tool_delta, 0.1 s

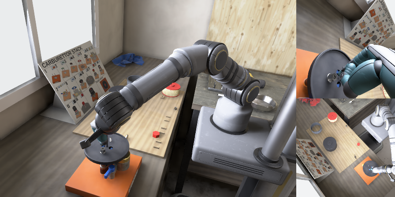R -94 440 484, 14 99 10, -56 0 83, 0, tips 21 40 69, 14 45 106, 5 37 64. Base. Camera 1430, 4 49 87, 100 -9 0

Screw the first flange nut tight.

R500500500499500499500t498498499i500497499m500500498 B500500500
